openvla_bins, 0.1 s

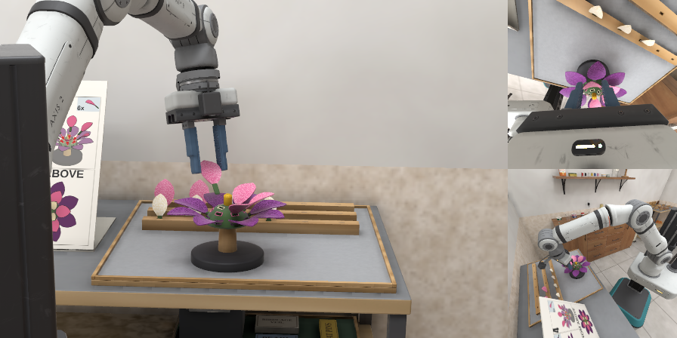R -73 -7 1373, 12 99 -1, 89 -10 44, 35. Camera 464, 1 -97 -23

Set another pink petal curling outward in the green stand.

128 129 128 128 128 128 72
